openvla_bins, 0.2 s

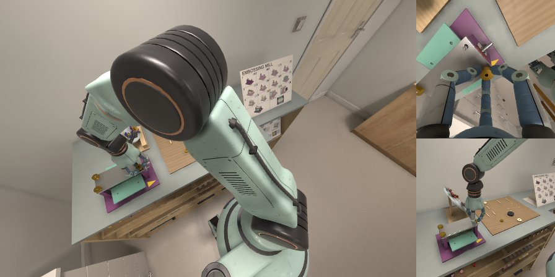R -301 121 595, 0 56 83, 81 49 -33, 19, tips 0 -17 146, 16 9 147, -14 9 146. Base. Camera 691, 0 -57 -82

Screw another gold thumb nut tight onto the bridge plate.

128 129 130 128 128 128 7 128 128 128 128 128 128 128 128 128 128 128 128
